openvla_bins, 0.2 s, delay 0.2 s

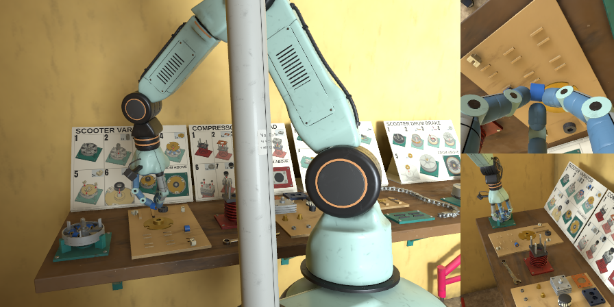R -195 122 848, 3 93 37, -70 -24 68, 8, tips 0 -16 147, 11 7 146, -6 4 143. Base. Camera 411, 1 -98 -20

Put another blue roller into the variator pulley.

99 124 124 128 179 135 0 128 128 128 128 128 128 128 128 128 128 128 128
